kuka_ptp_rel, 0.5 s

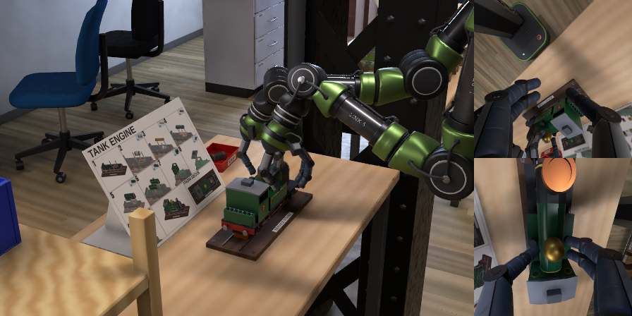R joints -27 28 64 -12 -62 -157, 616 38 1003, -13 -1 -99, -98 -12 13, 40, tips 0 -29 146, 12 28 146, -12 28 146. L joints -5 -2 118 -23 -93 -138, 462 217 1083, -10 -10 -99, 72 68 -14, 38, tips 0 28 146, 12 -27 147, -12 -27 147. Torso joints 830. Base. Camera -82 1416 1756, 44 -79 -42, -88 -48 -2

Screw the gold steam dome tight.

R: PTP_REL {A1 -0.34, A2 0.67, A3 -0.96, A4 -2.66, A5 -1.43, A6 5.19}
R: GRIP(25.2)
R: SET_thumb({thumb_x 0.0, thumb_y 9.0, thumb_z 0.0})
R: SET_index({index_x 0.0, index_y -7.8, index_z 0.2})
R: SET_middle({middle_x 0.0, middle_y -6.7, middle_z 0.3})
L: GRIP(37.7)
